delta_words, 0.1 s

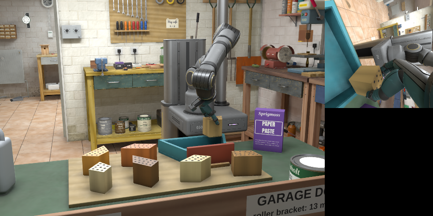R 182 316 1226, 48 86 13, -27 0 96, 43, tips 12 8 105, 17 63 105, 3 64 105. Base. Camera 1286, 0 21 98, 100 1 0

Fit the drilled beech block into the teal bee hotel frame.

R down 6 away 1 ccw 1 close 15t501521497i499486497m500492498 B500500500
